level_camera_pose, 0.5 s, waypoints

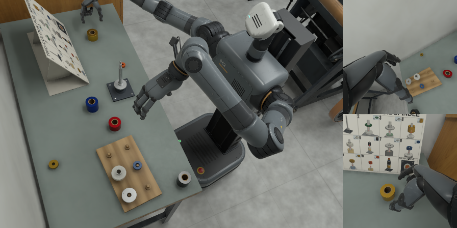R -253 1192 1228, 16 85 -50, -97 5 -22, 50, tips 17 1 124, 28 91 125, 6 44 75, -13 40 66. L 57 822 521, 0 100 0, 83 0 56, 96, tips 17 13 122, 29 -106 123, 6 -107 125, -18 -107 121. Base. Camera 2058, 12 86 50, 99 -14 0
R437798557516585450403505478050t500500500i500500500m500500500r500500500 L514706380500600500583500556096t500500500i500500500m500500500r500500500 B500500500

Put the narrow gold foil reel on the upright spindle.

R437808549516585450403505478046t500503500i500497500
